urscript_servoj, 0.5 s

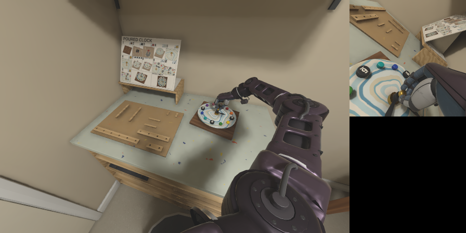R joints 82 85 -96 55 138 -61 -73, 419 -566 93, 7 4 -100, 89 45 8, 5, tips 12 30 104, 19 49 106, 5 46 105, -9 36 47, -18 35 43. Torso joints 609. Base. Head -34 44. Camera 119 -50 535, 60 -40 -69, -56 -83 0
servoj([1.4377, 1.4919, -1.6687, 0.9537, 2.4038, -1.0675, -1.2770])
rq_move(239)
set_thumb([0.012, 0.030, 0.104])
set_index([0.019, 0.049, 0.106])
set_middle([0.005, 0.046, 0.105])
set_ring([-0.009, 0.036, 0.047])
set_little([-0.018, 0.035, 0.043])
set_torso([0.609])
set_base([0.000, 0.000, 0.0000])
set_head([-0.5910, 0.7603])

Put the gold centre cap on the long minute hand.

servoj([1.4246, 1.4862, -1.6720, 0.9447, 2.4196, -1.0613, -1.2914])
rq_move(255)
set_thumb([0.014, 0.045, 0.098])
set_index([0.017, 0.037, 0.101])
set_middle([0.005, 0.042, 0.104])
set_ring([-0.009, 0.037, 0.047])
set_base([0.000, 0.000, -0.0001])
